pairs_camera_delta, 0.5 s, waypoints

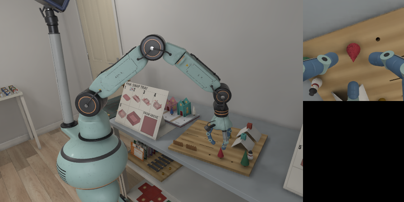R 327 197 1016, 11 92 38, -7 -37 93, 50, tips 0 -33 147, 28 16 146, -29 16 147. Base. Camera 701, -10 -92 -38

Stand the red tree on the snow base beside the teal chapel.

position x=+5 y=+44 z=+18 grip=-17 thumb thumb_x=+0 thumb_y=+10 thumb_z=+0 index index_x=-6 index_y=-3 index_z=+0 middle middle_x=+7 middle_y=-4 middle_z=+0 | base forward=+0 left=+0 turn_left=+0.0
